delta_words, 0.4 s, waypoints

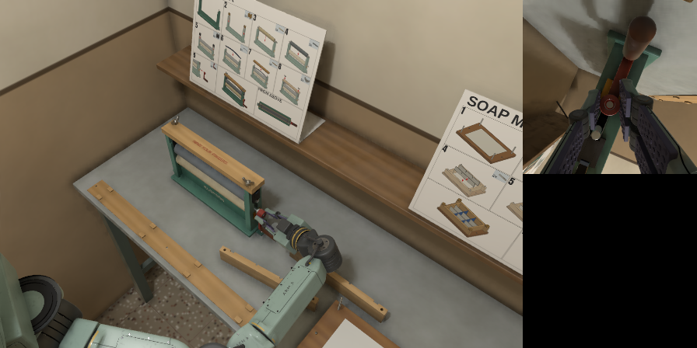R -2 1017 731, -57 39 72, -62 38 -69, 22. Base. Camera 1911, -1 75 66, 100 2 0

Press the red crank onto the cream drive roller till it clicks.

R right 2 near 1 open 18 B500500500
